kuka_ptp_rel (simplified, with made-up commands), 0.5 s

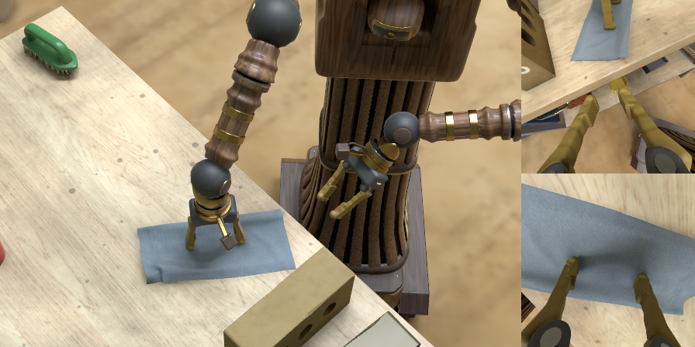R joints 115 1 -21 77 -151 42 -42, 542 -355 16, 1 0 -100, 19 -98 0, 86. L joints 79 14 78 102 -138 -43 50, 459 -123 38, 38 -60 -71, -85 -53 0, 33. Torso joints 456. Camera 1375 -229 1422, -58 -2 -82, -5 100 1

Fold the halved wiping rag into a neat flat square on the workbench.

R: PTP_REL {A1 -0.16, A2 1.57, A3 1.24, A4 -1.60, A5 -2.65, A6 0.15, A7 -9.38}
R: GRIP(85.2)
L: PTP_REL {A1 0.00, A2 0.04, A3 0.01, A4 0.07, A5 -0.04, A6 -0.03, A7 0.03}
